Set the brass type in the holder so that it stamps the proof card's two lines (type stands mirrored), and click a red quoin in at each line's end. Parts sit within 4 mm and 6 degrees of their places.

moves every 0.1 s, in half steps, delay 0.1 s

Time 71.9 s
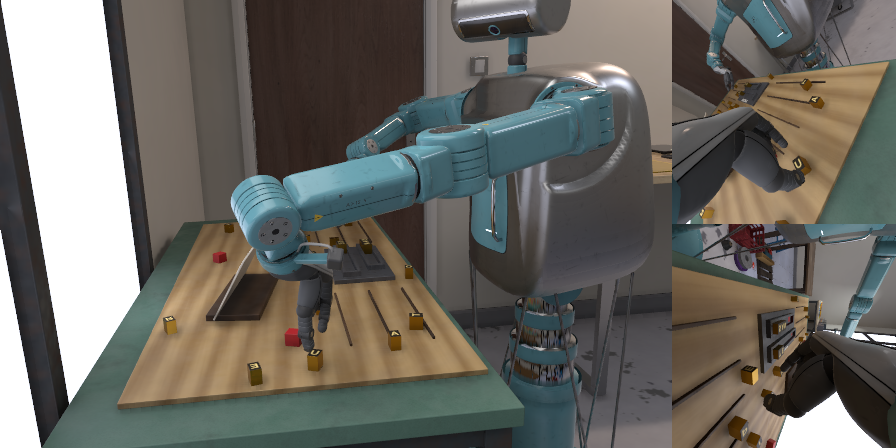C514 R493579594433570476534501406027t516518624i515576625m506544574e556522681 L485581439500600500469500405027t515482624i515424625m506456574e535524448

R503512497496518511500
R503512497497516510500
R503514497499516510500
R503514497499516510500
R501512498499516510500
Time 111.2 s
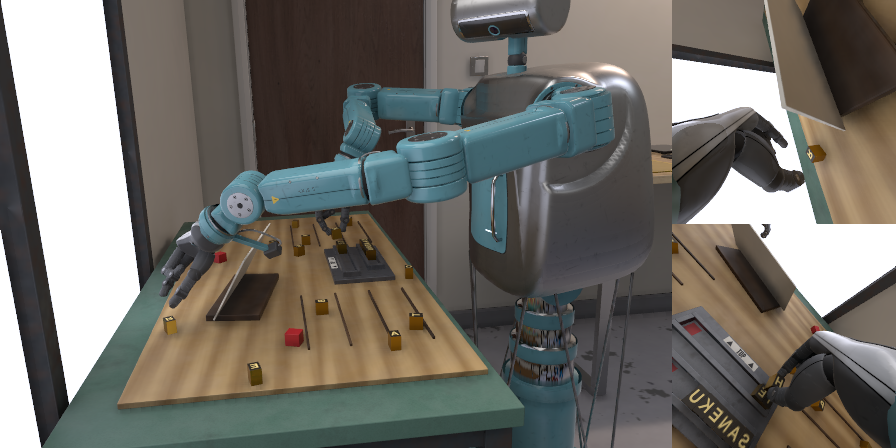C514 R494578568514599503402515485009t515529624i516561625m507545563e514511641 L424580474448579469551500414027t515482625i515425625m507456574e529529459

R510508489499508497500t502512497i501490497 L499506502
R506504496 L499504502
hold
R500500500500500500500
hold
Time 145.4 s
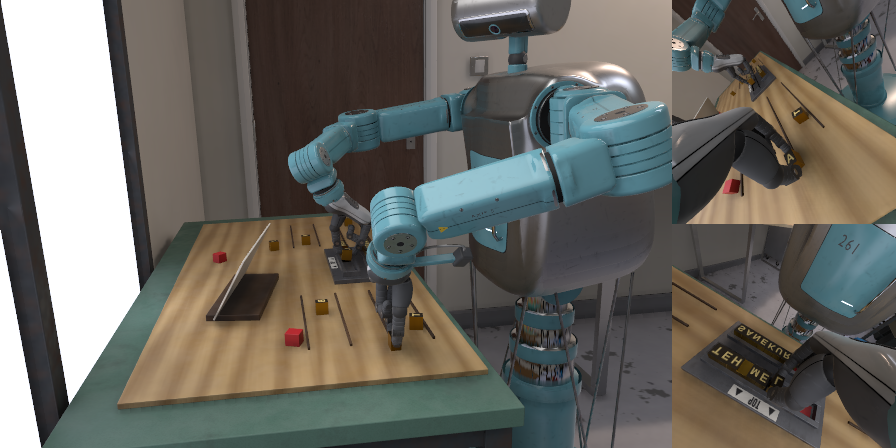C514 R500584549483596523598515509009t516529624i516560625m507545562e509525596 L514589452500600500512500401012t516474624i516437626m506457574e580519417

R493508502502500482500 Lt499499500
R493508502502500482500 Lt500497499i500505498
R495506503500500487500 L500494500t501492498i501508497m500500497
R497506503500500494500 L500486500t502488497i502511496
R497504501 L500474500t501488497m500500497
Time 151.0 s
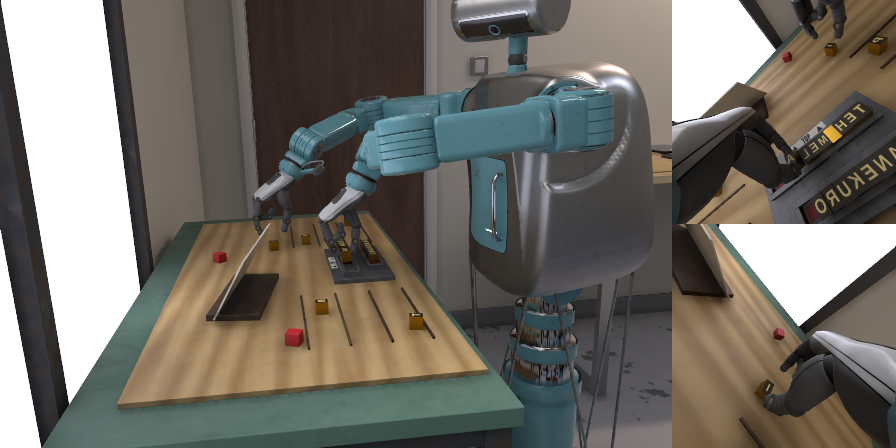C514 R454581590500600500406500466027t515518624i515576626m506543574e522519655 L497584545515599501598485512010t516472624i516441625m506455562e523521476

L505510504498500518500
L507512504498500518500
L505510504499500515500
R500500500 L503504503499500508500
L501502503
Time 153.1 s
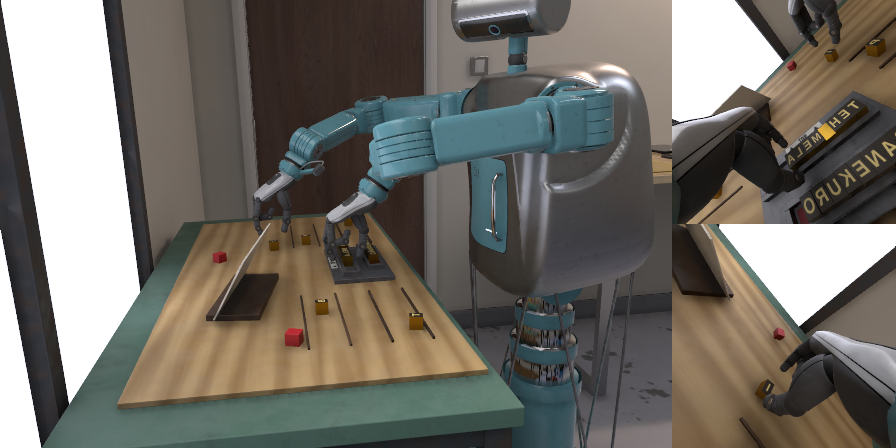C514 R454581590500600500406500466027t515518624i515576626m506543574e522519655 L498586546500600499599500512027t515482624i515424626m506456571e522523478

L500498500
L501490498e499486497
L501476492
L498468474502502501500
L497464451504504501500
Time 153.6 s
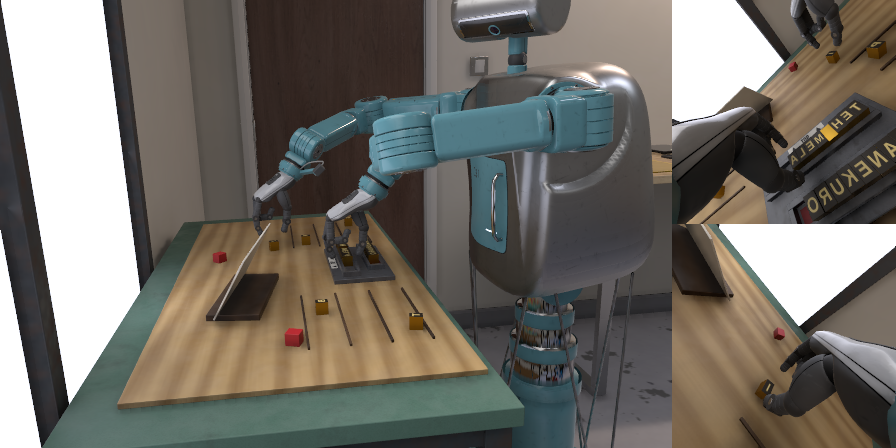C514 R454581590500600500406500466027t515518624i515576626m506543574e522519655 L498583545500600499599500512027t515482624i515424626m506456574e523520475

L498470423508506501500
L502482398510508501500e548484377
L509492383510510501500e570488363
L516498379511510499500e588492365
L524502382511510499500e606500375
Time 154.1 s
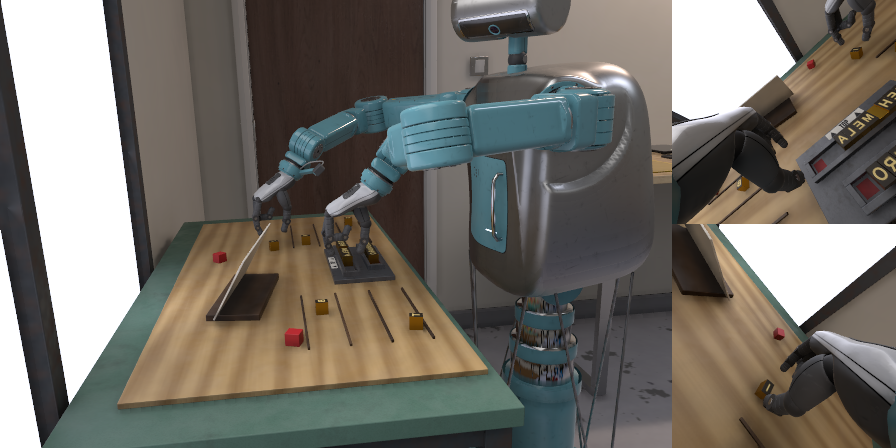C514 R454581590500600500406500466027t515518624i515576626m506543574e522519655 L499577524499600506600501506027t515482624i515424626m506456574e533516450

L527502385509510499500e619498385
L535500387509510499500
L543500388511510499500
L549500390511510499500
L556502392511508499500
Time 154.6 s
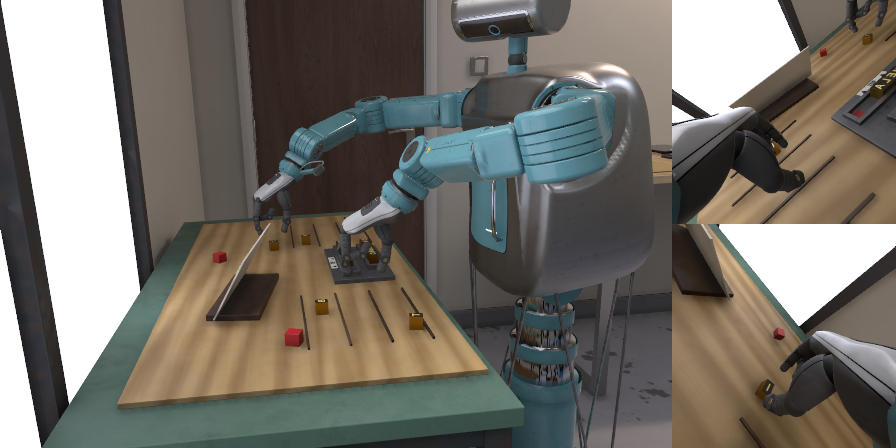C514 R454581590500600500406500466027t515518624i515576626m506543574e522519655 L507577494500599516600500496027t515482624i515424626m506456574e566516422

L559508402509508499500
L558516414509508499500
L547518433507506498500
L532516454503504499500
L519512475501504498500
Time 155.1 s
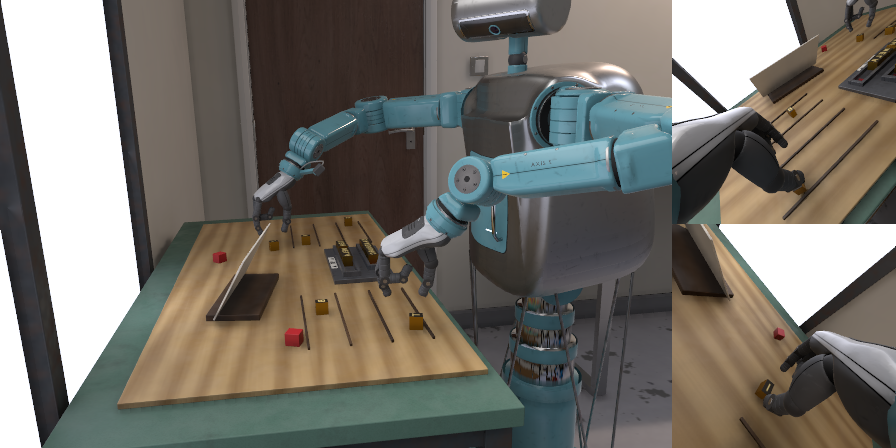C514 R454581590500600500406500466027t515518624i515576626m506543574e522519655 L522580471502597525599501489027t515482624i515424626m506456574e604518416

L510506489
L504502495
L501502498500500500500
hold
hold
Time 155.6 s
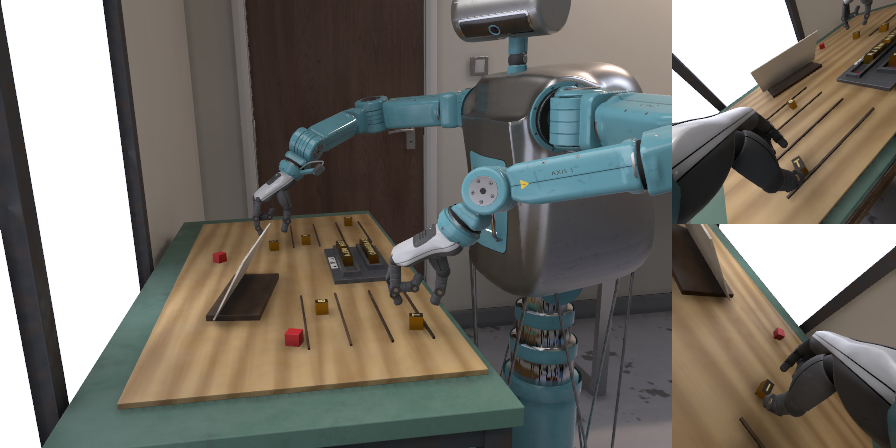C514 R454581590500600500406500466027t515518624i515576626m506543574e522519655 L525581467503597526599500487027t515482624i515424626m506456574e609517416

hold
hold
L497510501t500495500i500506500
L497524503
L499530504i500506500
L499528504t500496500i500506500
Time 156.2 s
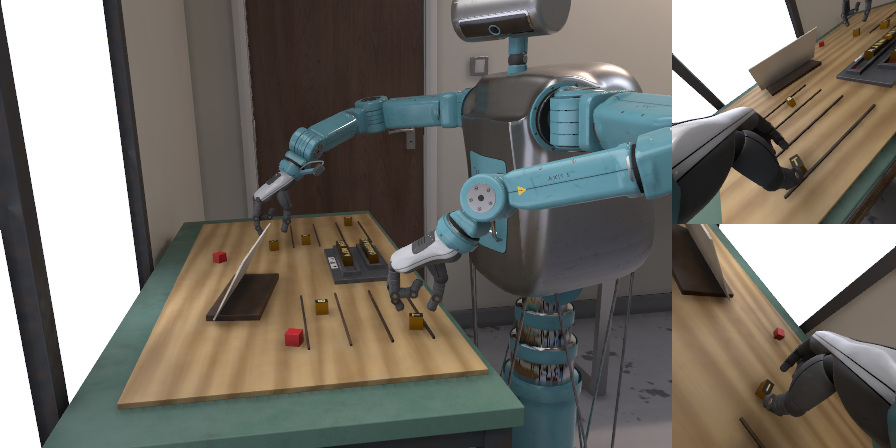C514 R454581590500600500406500466027t515518624i515576626m506543574e522519655 L524585468503597526599500487021t516478624i515429626m506456574e607518416

L499522502i500506500
L500514500t500496500i500506500
Lt499496500i500506500
L500502500t499496500i500506500
Lt500496500i501507500
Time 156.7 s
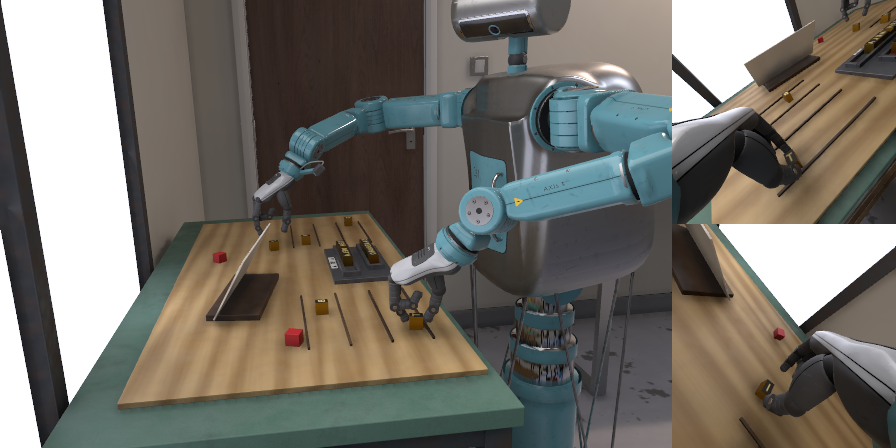C514 R454581590500600500406500466027t515518624i515576626m506543574e522519655 L524589468503597526599500487012t515473624i515438626m506456574e605518416

Lt500498500i500504499
Lt501494498i501507497m500500499
L502500501t501489497i502511496m500500497
L502494501t501488497i502512496
L500486500t501487497i502512496m500500497
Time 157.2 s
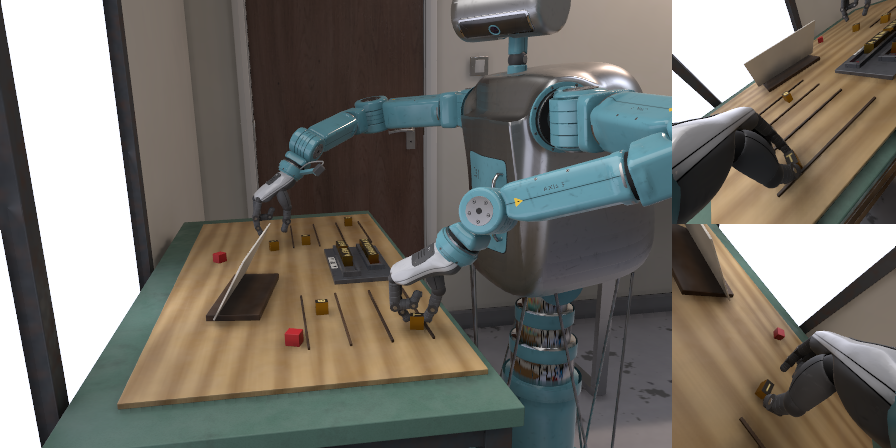C514 R454581590500600500406500466027t515518624i515576626m506543574e522519655 L525589468503597526599500487010t515472624i516440626m506456572e605518416

L498474499m500500497
L500470500m500500497
L500480500m500500497
L500492500
Lm500500497
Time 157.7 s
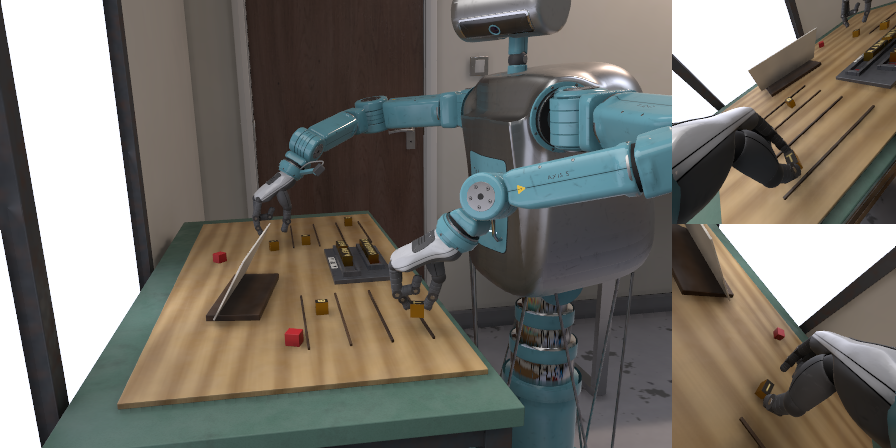C514 R454581590500600500406500466027t515518624i515576626m506543574e522519655 L524583468503597526599500487009t515472624i516440625m506456568e607518416

hold
L499496502m500500497
L494486506499500497500
L487474513499500496500m500499498
L477472524499500491500
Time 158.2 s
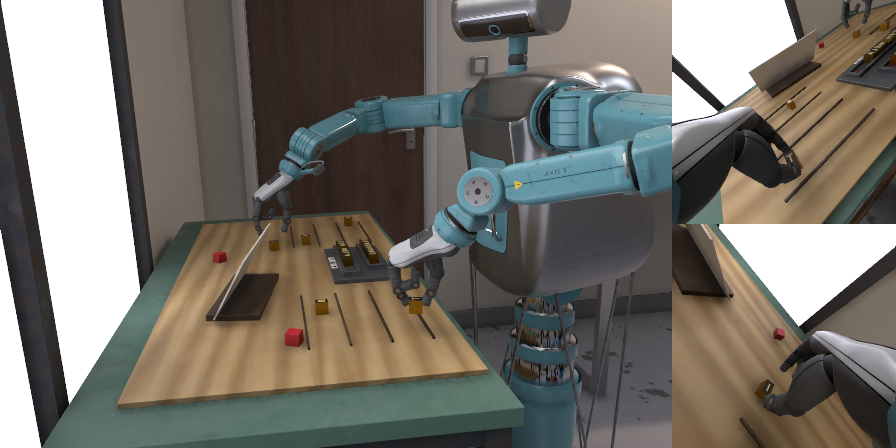C514 R454581590500600500406500466027t515518624i515576626m506543574e522519655 L523581469505597525599498487010t515472624i516440625m507455564e605517416

L469478536497500489500
L461486548496500486500
L456494557494498485500e390490508
L456498565493496489500e385484517
L456498570494494492500
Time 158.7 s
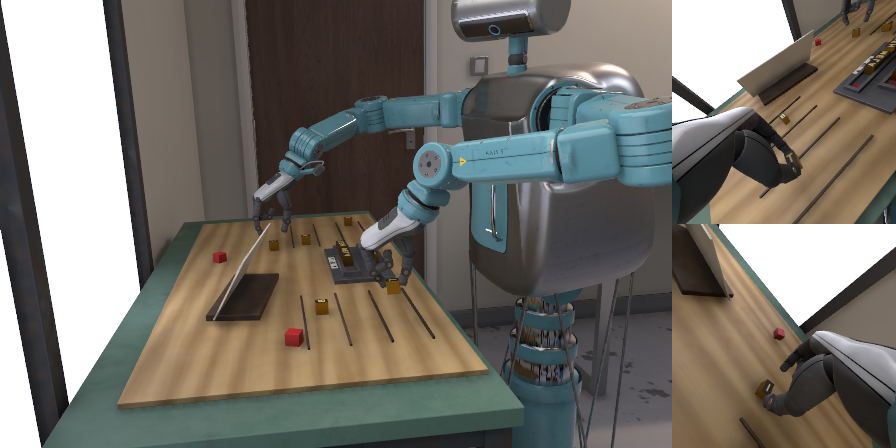C514 R454581590500600500406500467027t515518624i515576626m506543574e522519655 L515577480515596522599487489010t515472624i516440625m507455563e587517416

L459500575496492492500
L461500580496492494500
L464500585497492497500
L468498591498490499500e405494560
L473500596500488500500e408496569
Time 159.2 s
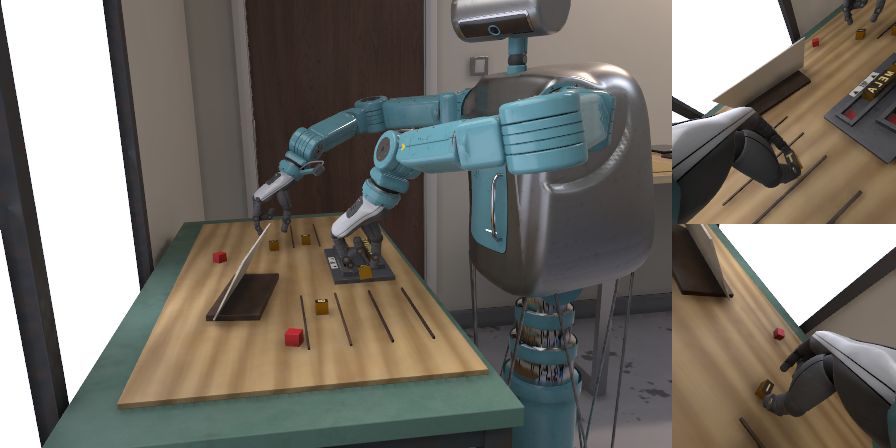C514 R454581590500600500406500466027t515518624i515576626m506543574e522519655 L504577501519596519598481496010t515472624i516440625m507455563e558514426

L476500599502488501500e418500572
L483500604503488503500e424506578
L487498603505488504500e431508583
Re498496499 L494500597507488504500e443510578
L498502584507488504500
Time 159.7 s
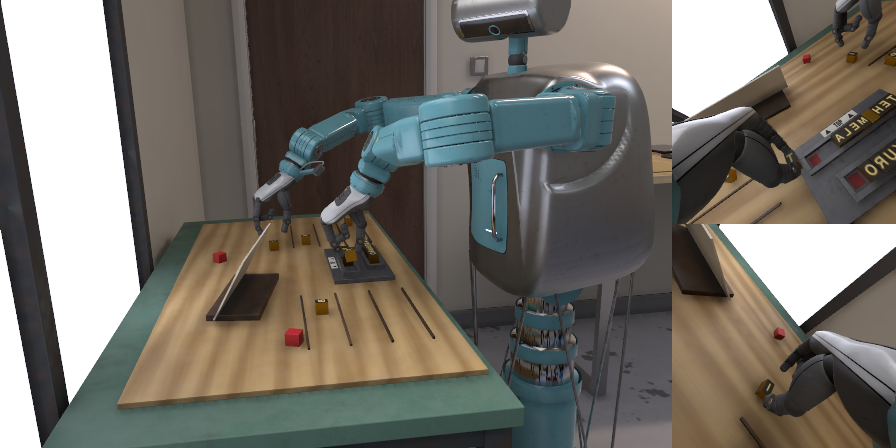C514 R454582591500600500406500467027t515518624i515576626m506543574e522519655 L499577531515596524598483508010t515472624i516440625m507455563e533515450

L504506560505492504500t503487497m500500499
L503508537504494501500
L501506517
L501504509
Lt501488497
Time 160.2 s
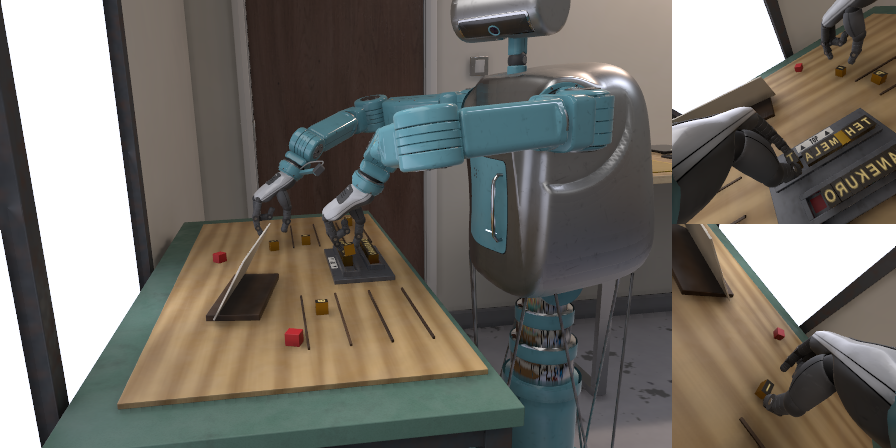C514 R454581590500600500406500466027t515518624i515576626m506543574e522518655 L499579540512595527598484512010t517472624i516440625m507455563e528517458

hold
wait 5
L499500497t500487497
hold
hold
hold
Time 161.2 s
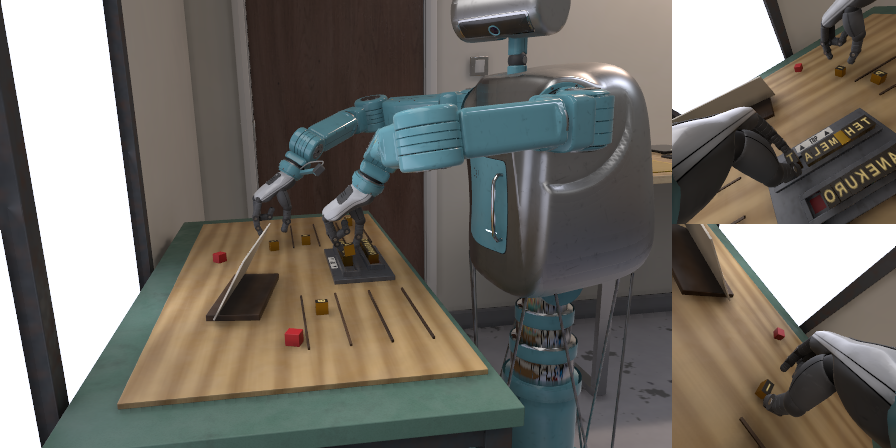C514 R454581590500600500406500466027t515518624i515576626m506543574e522518655 L499579540512595527598484512010t516472624i516440625m507455562e528518458

R499512502t500505500i500494500 L501508498500506500500
R499524502500502500500 L499514497500510500500
R500530500t500505500i500494500 L498516499500508500500
R500528500500502500500t500504500i500494500 L497514501
R500522500t500504500i500494500 L497512503
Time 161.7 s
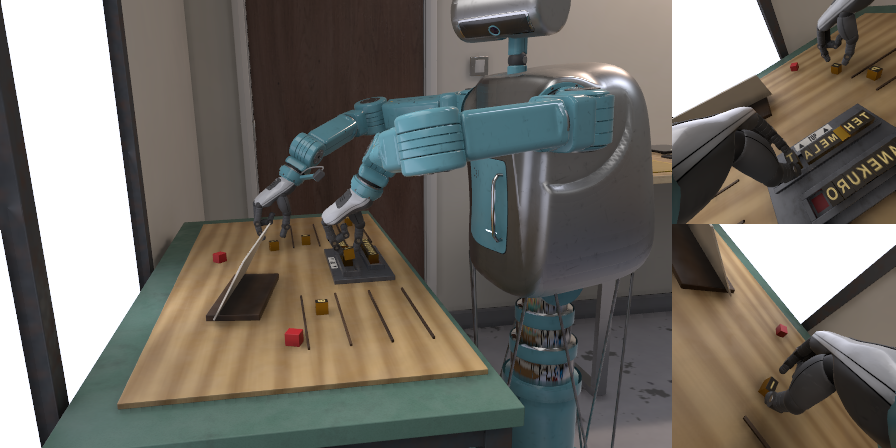C514 R454585591500600500406500467020t515522624i515571626m506543574e521520655 L499581540513595527598484507010t516472625i516440625m507455562e529519457

R500516500t500504500i500494500 L496510501
Rt499505500i500494500 L494506500
Rt499505500i500493500 L494504498499500502500
Rt500505500i501493500 L500506500499500508500
Rt501503499i501496498 L504508501499500516500
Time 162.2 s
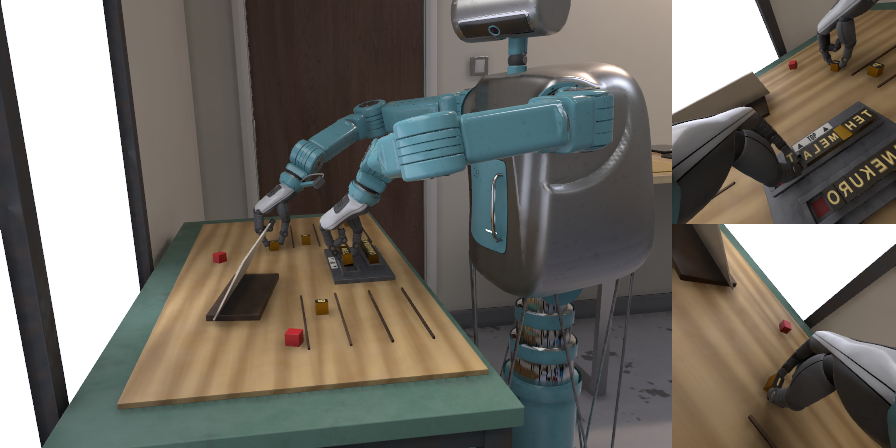C514 R454589591500600500405500468010t515528625i515562626m506543574e521522654 L498584540512596526599485507010t516472625i516441625m507455562e529521458

Rt501508498i501492497m500500498 L505510504498498518500e498506508
Rt501513496i501489495m500500497 L505512504498498518500t500487496i501510497
R498494499i502489496m500500497 L503510505498500514500
R500486500t501513496i502488496m500500497 L503506503
R500474500m500500497 L501504503
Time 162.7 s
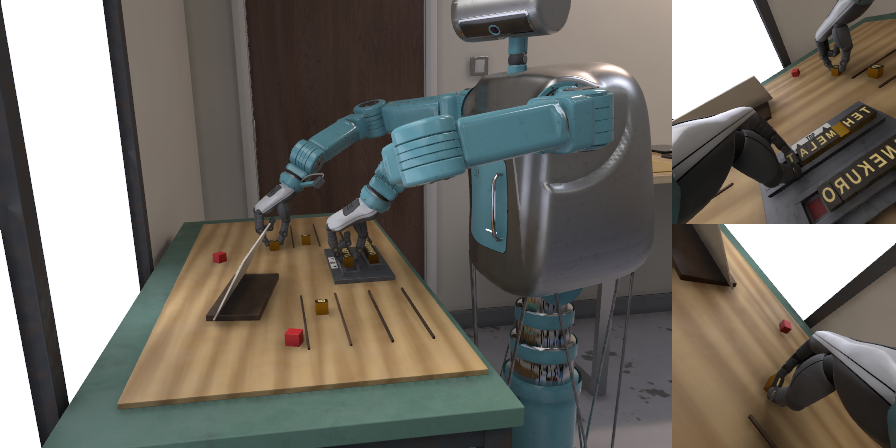C514 R454588591500600500405500468009t515529624i516561625m506544571e521521654 L499586541499597525600499507010t516473624i516441625m507455562e528523459

R500470500t501512497m500500497 L499502502501500503500
R500478500
Ri502487496m500500497 L500500500500500500500
hold
Rm500500497
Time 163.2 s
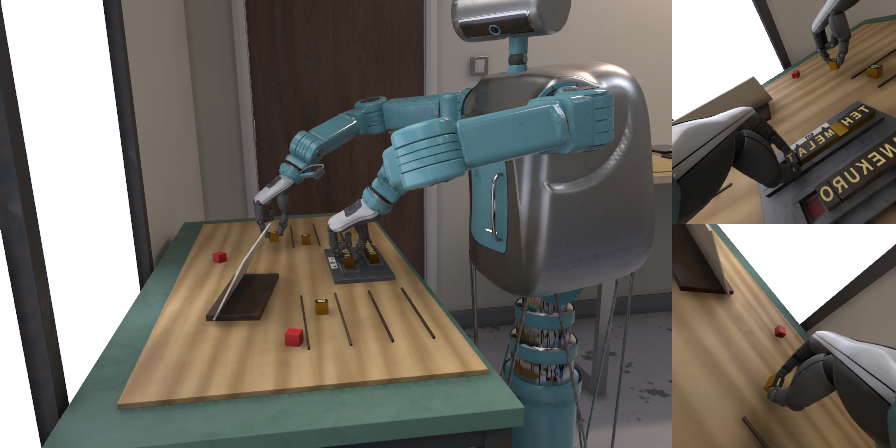C514 R454583591500600500405500468009t515529624i516561625m506544568e522520655 L499586541498597525600500507010t516472624i516440626m507455562e528523460

Lt500490498i501508498
Rm500500497 Lt500497499i500503499
Lt500501500i500499500
Lt500501500
Lt500501500i500498500
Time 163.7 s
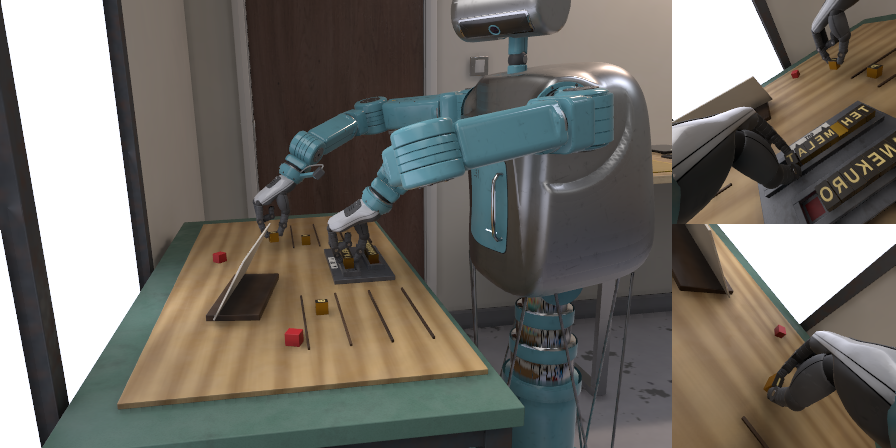C514 R454583591500600500405500468009t515529624i516560625m506544563e522520655 L499586541498597525600500507013t515474624i515439626m507455562e528523460

Lt500502500i500498500
Lt500505500i499493500m500500502
Lt500511500i499487500
Lt500508500i500488500m500501507
Lt500504500m500503506
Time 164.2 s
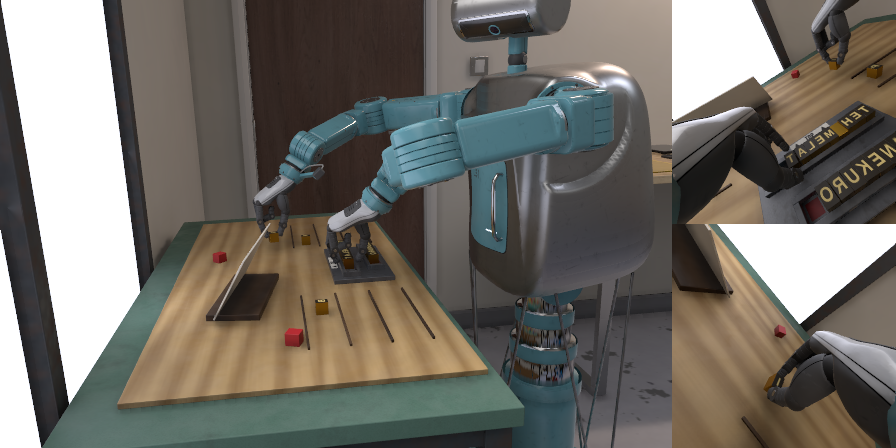C514 R454583591500600500405500468009t515529624i516560625m506544563e522520655 L499586541498597525600500507025t515482624i515429626m507455564e528523460

Lt500499500m500501508
hold
hold
L500498500
L499494497m500500501
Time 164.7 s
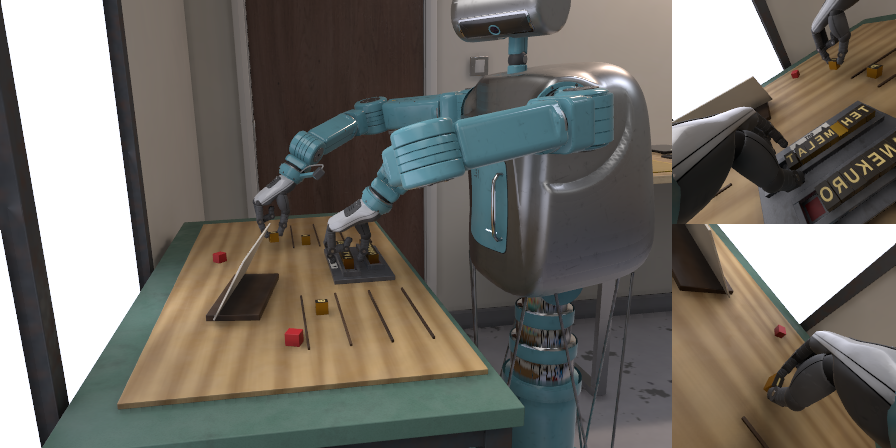C514 R454583591500600500405500468009t515529624i516560625m506544563e522520655 L499586541498597525600500507027t515482624i515424626m507456573e528523460

L498482493500498500500
R501496498 L498472487498494499500
R508484490501502498500 L492466468496486499500
R518474478 L485466443496476501500e512472477
R532472460501504498500 L477474415494464500500e518474464
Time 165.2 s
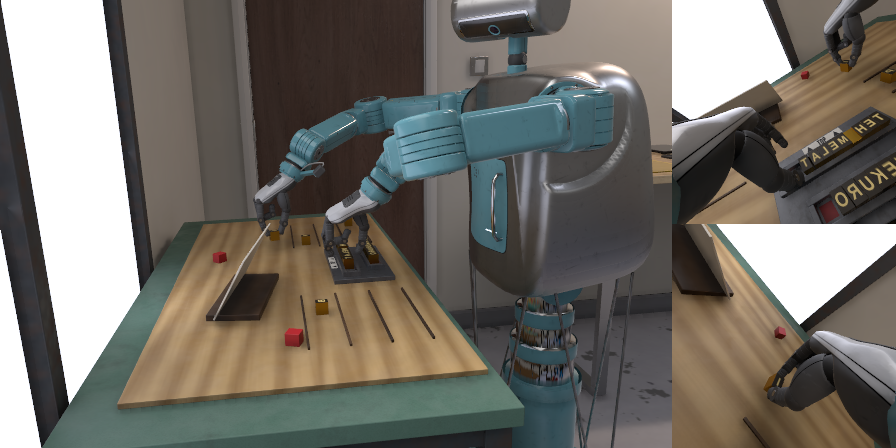C514 R456581589501600500405501469009t515529624i516560625m506544563e521518654 L497579534496597523598500517027t515482624i515424626m507456574e530518456

R546478443501508496500e484484478 L471486394490454497500e522482459
R559488429504510495500e476486463 L468496384489450494500e524490459
R566494420504510493500e472492451 L468500384489450494500e523492461
R570498415502510492500e469498441 L468500384491450495500e524494466
R568500415502512492500e469500435 L468500384491450495500e523494469
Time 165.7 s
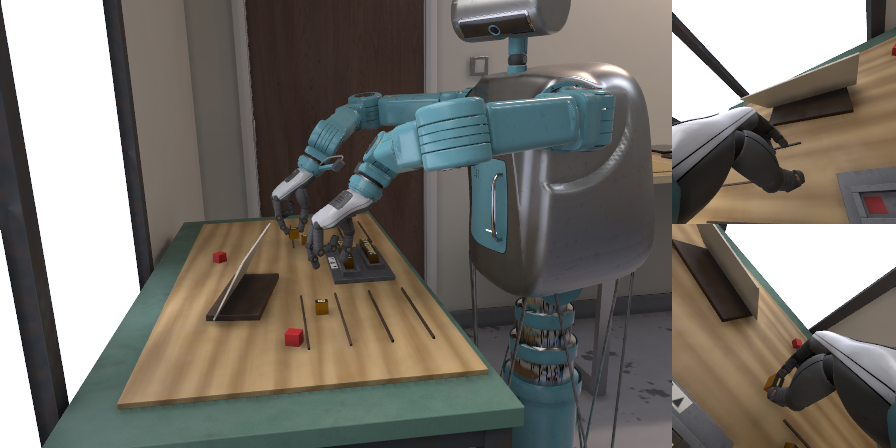C514 R470577572505600502403505476009t515529624i516560625m506544563e517516647 L490577507492599513584499554027t515482624i515424626m507456574e535516447

R567500417502512492500e469500427 L468500384492450493500e521494475
R569500417502510492500e471500421 L468500384492452493500e519496479
R569500417502510492500e475502416 L468502384492452493500e514498483
R569500417502510492500e480504412 L468504386492452491500
R562500426502510494500e486504413 L470512398494454492500
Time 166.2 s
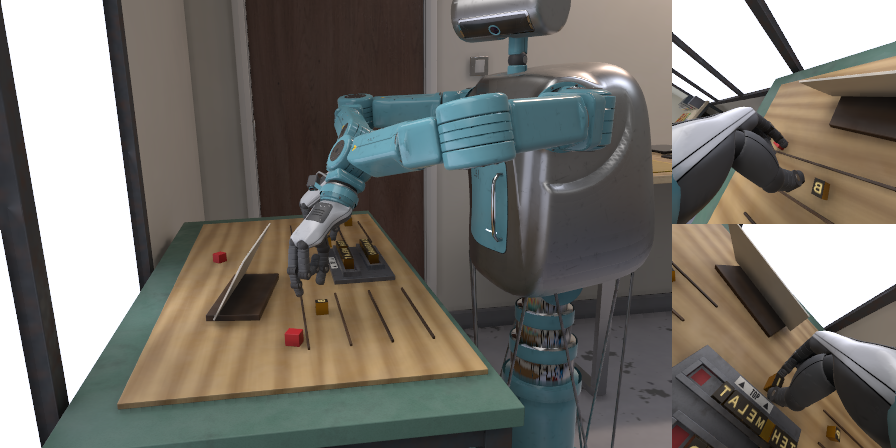C514 R489577550511599504402512486009t515529624i516560625m506544563e509516628 L481578476495600503552500586027t515482624i515424626m507456574e541514440

R552500437502508494500e492504426 L476518412496462492500
R536506455e496506446 L482520438497474495500
R521508473501502498500t502513497i502488497m500501500 L487512462499484497500
R513508487 L495508484498492499500
R504504493498502499500 L498502493
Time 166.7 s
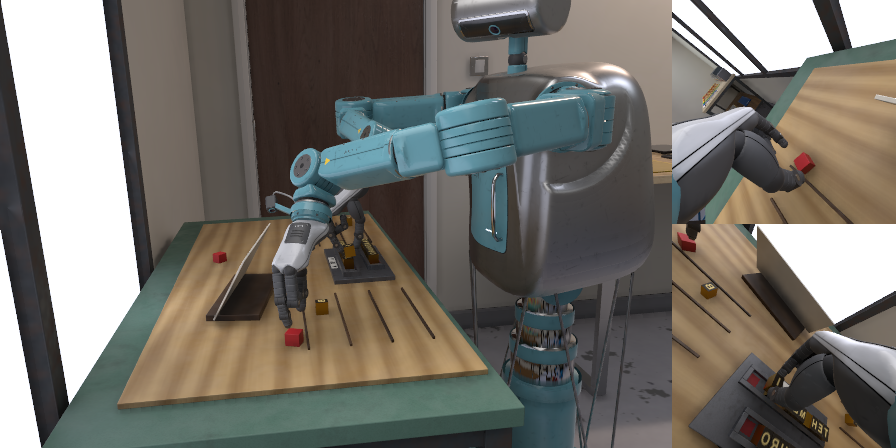C514 R499579538515599504402515491009t515529624i516561626m506545563e507517611 L476581458500600501527499596027t515482624i515424626m507456574e541516440

R501502498 L499502496
R500500500500500500500
hold
hold
hold
R499508502498500499500 L499512502500498500500t500495500i500507499
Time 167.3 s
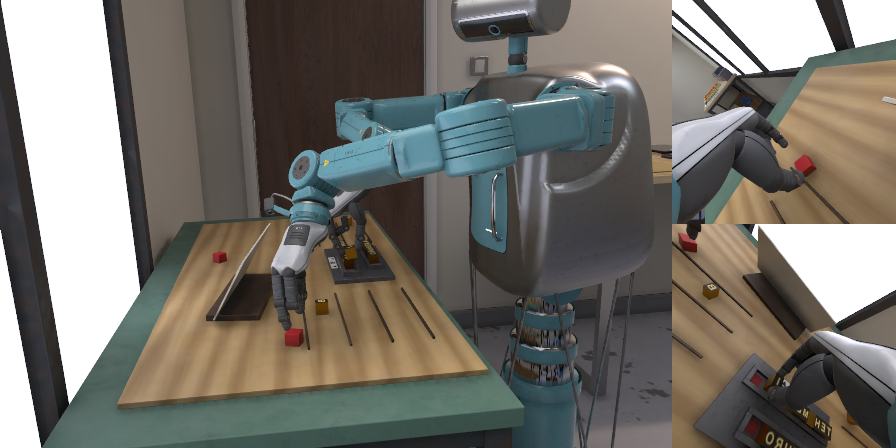C514 R500579537515599504401515492009t516529624i516561626m506545563e507518610 L476582457500600500527500596027t515482624i515424626m507456574e541517440

R501516504496498501500 L499524504500496500500
R500518506 L499530504t500495500i500506500
R499514504 L499528504t500496500i500504500
R496510501 L499522502t500496500i500504500
R494508500 L500514500t500496500i500505500
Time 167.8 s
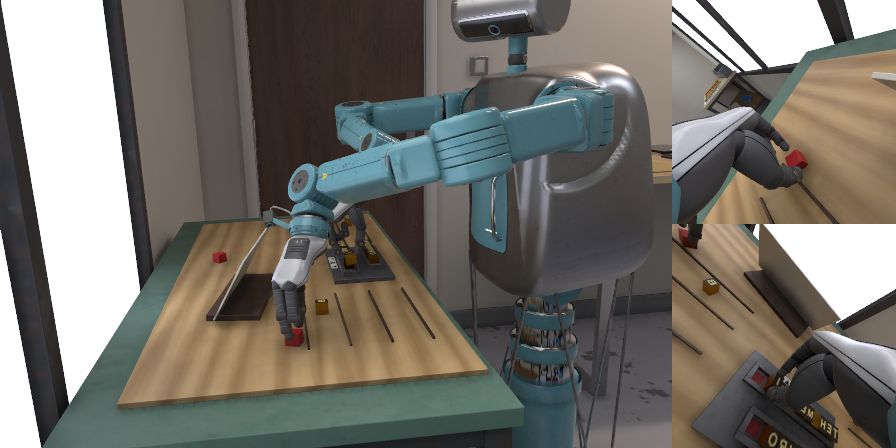C514 R499583538515599502402515491009t516529624i516561626m506545563e507521612 L476588458500600500525500597016t515475624i515433625m507456574e539520442

R496508501 L500506500t500496500i500505500
R496506501 Lt500495500i500505500
R499506502499500508500 Lt499495500i500505500
R503506503499500516500 Lt500499500i500501500
R507508504498500518500 Lt500495498i501505498m500500499
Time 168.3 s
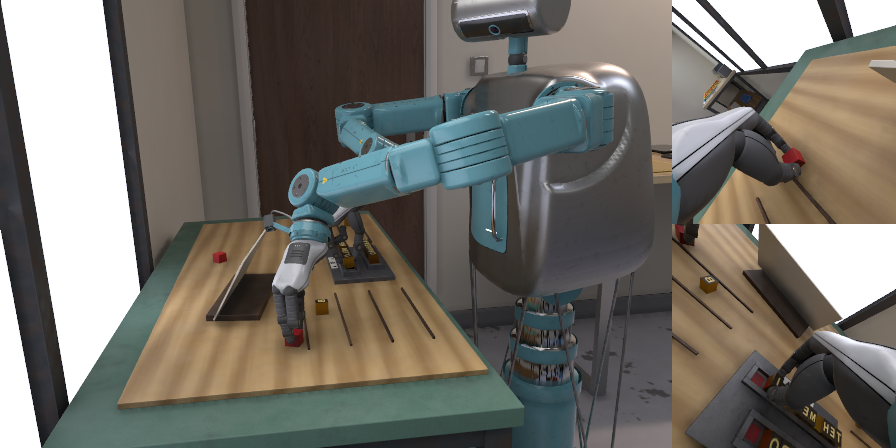C514 R499585538509600502401509491009t516529624i516561626m506545563e507522611 L476589458500600500525500597010t515472625i515437626m507456574e539520442

R508508502498500518500 L500500500t501491497i502510497m500500497
R506506502498500512500 L500494500t501488496i502512496
R503504503500500506500 L500486500t501489497m500500497
R501504503 L500476500t501489497m500500497
L500470500m500500497
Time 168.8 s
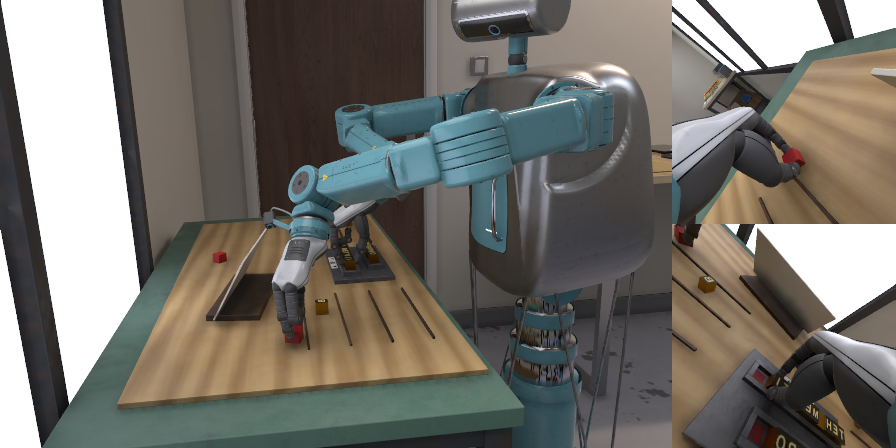C514 R499586539499600501400499491009t516529624i516561626m506545563e508523611 L476587458500600500525500597008t515470624i516439625m507456571e540520441

R500502500500500500500 L500478500m500500497
hold
Lm500500497
hold
Rt501509498i501490497 Lm500500497
Rt500503499i500497499
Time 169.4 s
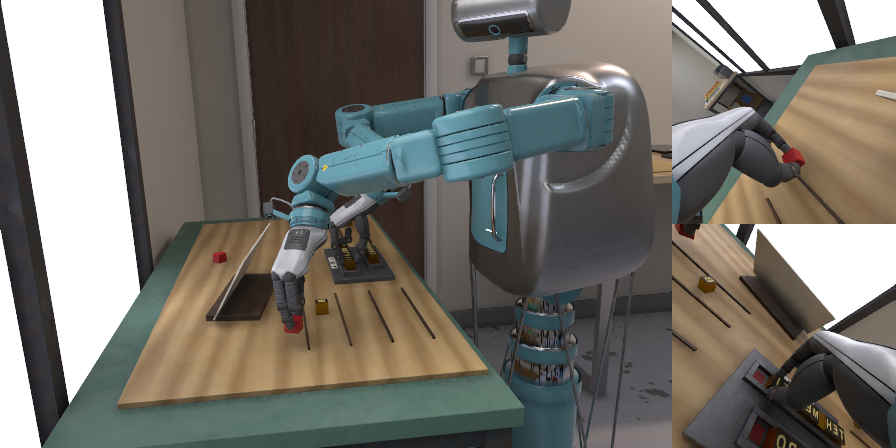C514 R499586539499600501400499491009t516529624i516561626m506545563e508523611 L476584458500600500525500597008t515471624i516439625m507456566e540518441

Rt500499500i500501500
Rt500499500 Lm500499498
R499502502t500499500i500502500
Rt500498500i500503500
Rt500495500i499508500m500499502
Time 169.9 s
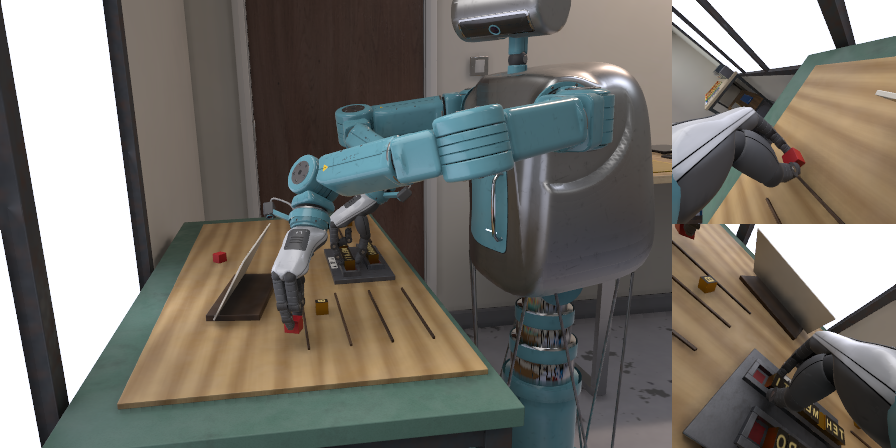C514 R499586539499600501400499491012t516526625i516562626m506545563e508523611 L476584458500600500525500597009t515471624i516439625m507455563e540518441

Rt500490499i499516499m500501504
Rm500500505
Rt500495500i500507500m500500506
Rt500499500i500501500m500499505
Rm500499505
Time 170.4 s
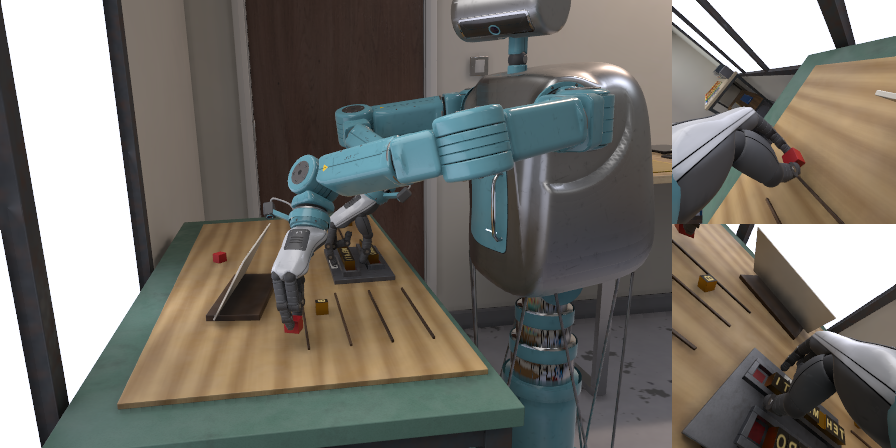C514 R499586539499600501400499491029t515517624i515577625m506545570e508523611 L476584458500600500525500597009t515471624i516439625m507455562e540518441

Ri500499500
R500498500
R500494500m500500501
R497482501500502500500e499486504
R490472505498504499500e498476506 L499498502
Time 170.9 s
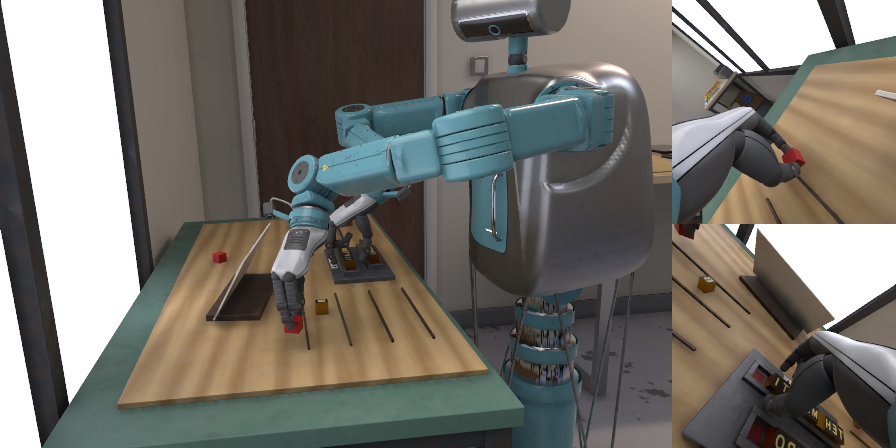C514 R499585539499600501400499491028t515517624i515576625m506544574e508523611 L476584458500600500525500597009t515471624i516439625m507455562e540518441

R470466515496510501500 L506486513500504500500
R448466525496516501500 L512474529502512501500
R423474536494522500500 L523470552503520499500e503480497
R406488543490528499500 L533476572503528497500e500480500
R399496547489530501500 L541486593505536497500e497488503
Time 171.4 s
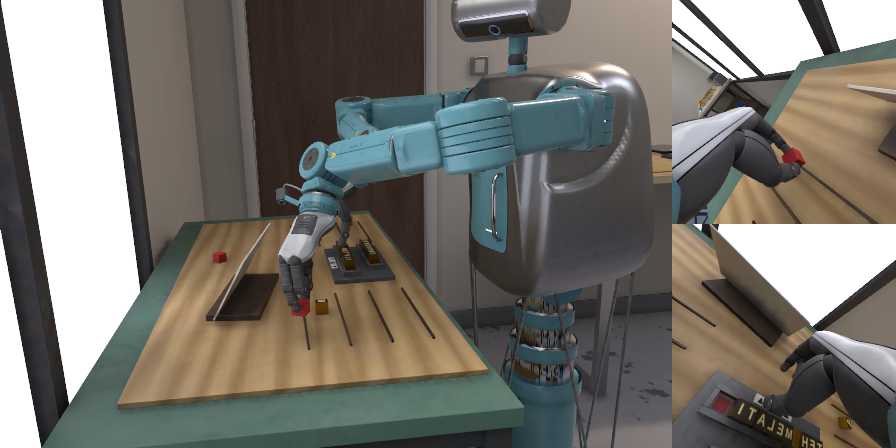C514 R486578545499600496400499505028t515517624i515576625m506544574e508518617 L480579466500600501535499594009t515471624i516439625m507455562e540516440

R396500548489530503500 L546494605505542497500e490496511
R397500546489532503500 L549496608506544496500t502489497e486498517
R398500549489532503500 L551498609506544496500e479498527
R399500547490530505500 L550500611506544494500e474500534
R399502547490530505500 L548502610504544493500e469500543
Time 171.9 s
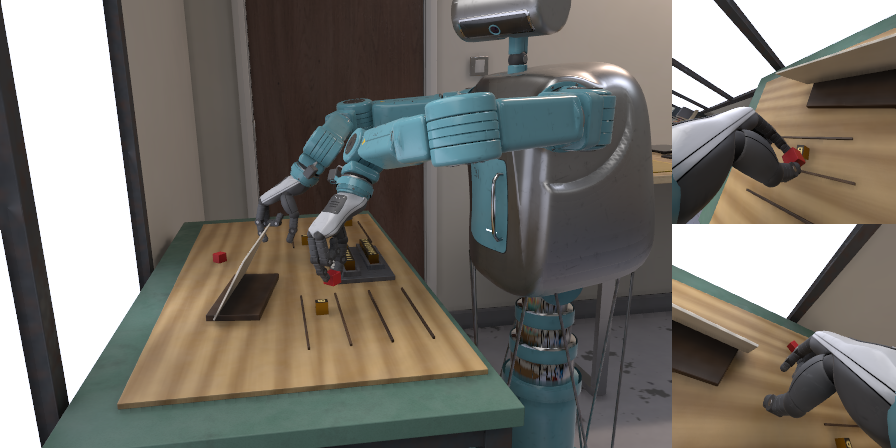C514 R455578558495599486407500536028t515517624i515576625m506544574e509520624 L494577497505600505571493570009t516471624i516439625m507455562e536514446

R399500547490532505500 L548500610504544495500e467500550
R399504545492530506500 L550500611504542495500e466502552
R409512540493528508500 L548500610504542493500e468502561
R424520534494524506500 L549502608504542493500e470504566
R446518524494516504500 L546502599504540495500e475504565
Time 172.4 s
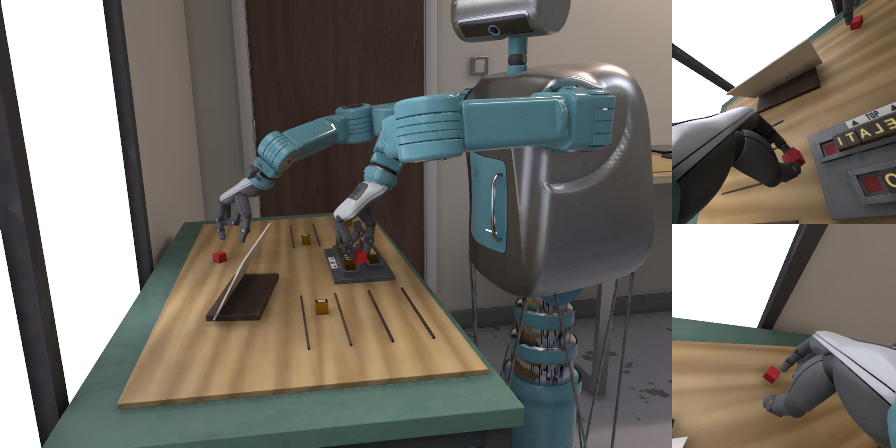C514 R430580569487597481419501559028t515517624i515576625m506544574e508523616 L507577527512599504592487537009t516471624i516439625m507455562e527514462

R467514512497510503500 L538504584502534494500
R482508505499506504500 L525508559501524496500
L515510537501514498500
R498502499 L508508520503506499500
L503504509503502499500
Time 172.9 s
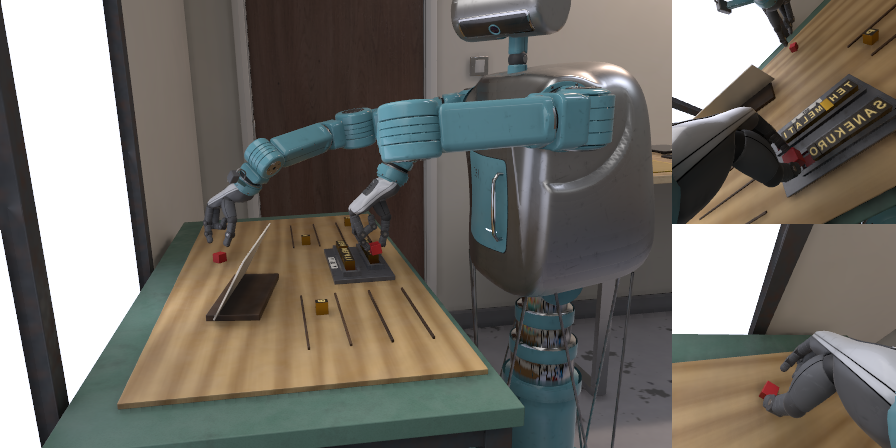C514 R425582571484597480422500563028t515517624i515576625m506544574e508525613 L513579541516599502597484518009t516471624i516439625m507455562e523516472

hold
hold
hold
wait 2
R499512502t500505500i500495500 L499508497498506499500
R499524502 L499518497496512501500
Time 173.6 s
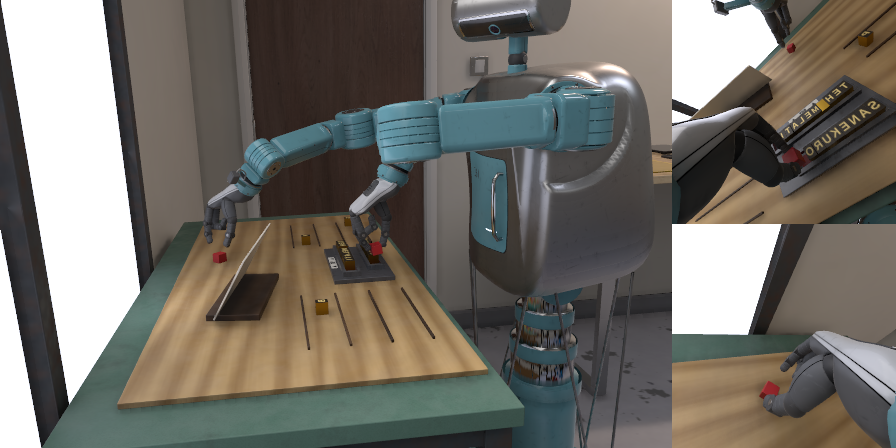C514 R425582571484597480422500563027t515518624i515576625m506544574e508525613 L513579542516599503597484517009t516471624i516439625m507455562e523517472

R500532500500498500500i500495500 L497518501
R500528500t500503500i500495500 L499514504
R500522500t500503500i500495500 L498510506
R500514500t500503500i500495500 L498506508
Rt500503500i500495500 L496504505
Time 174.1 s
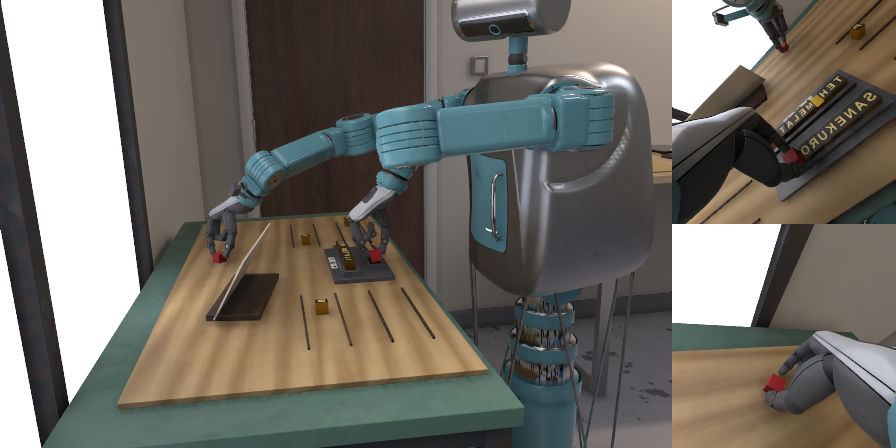C514 R425589572484597480422500562016t516524624i515567625m506544574e508529611 L513583542516599500598484513009t516471624i516439625m507455562e523519473

R500502500t499503500i500495500 L495506503
Rt499503500i500495500 L496506501
Rt499504500i500495500 L496506499
Rt500504500i500494500 L501506498498500508500
R500498500t501502500i501496499 L503506497497500516500
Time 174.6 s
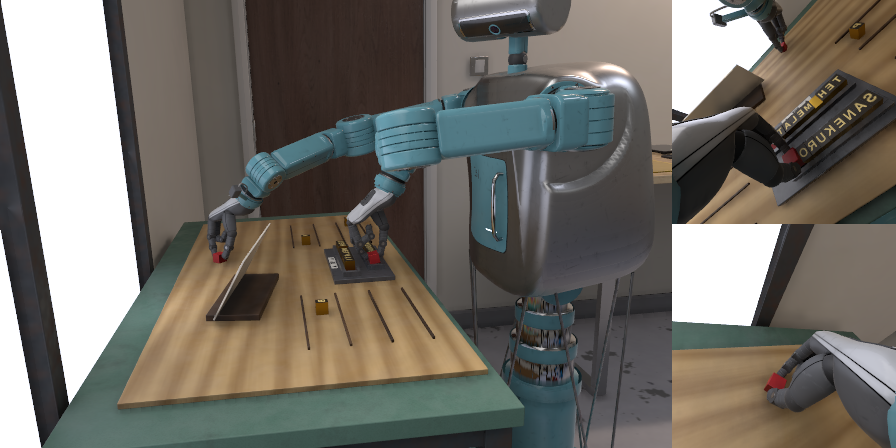C514 R425589571484597480422500562010t515527624i515561626m506544574e509529611 L512585542514599500598486513009t516471624i516439625m507455562e523519474

R498494499t501507498i501492497m500500498 L505506497498500518500
R498486499t501512497i502489496m500500497 L506506500498500518500e496498518
R500476500m500500497 L504506499498500514500
R500470500t501513497i502488496m500500497
R500480500m500500497 L502500501499500502500
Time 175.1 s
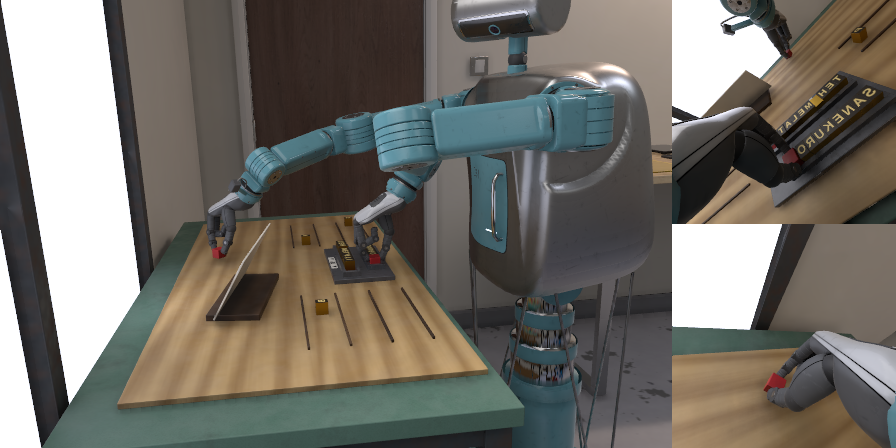C514 R425585572484597480422500562009t515528624i516560625m506544571e508528612 L513586542501600498599499513009t516471624i516439625m507455562e522519477

Rm500500497
hold
Rm500500497
Lt501491498i501508498
Lt500497499i500503499
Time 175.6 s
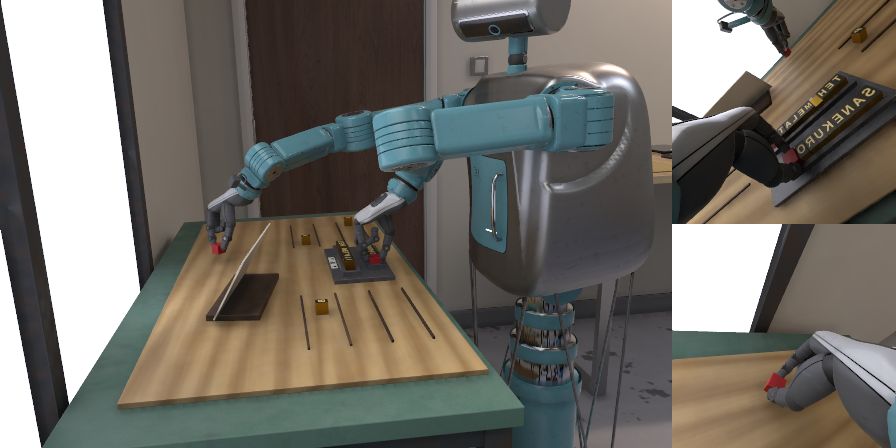C514 R425584571484597480422500562009t515528624i516560625m507544567e508526613 L513586542501600498599500513009t516471624i516439625m507455562e522520477

Rm500500497 Lt500501500i500499500
Lt500502500
Lt500502500i500498500
Lt500502500
hold
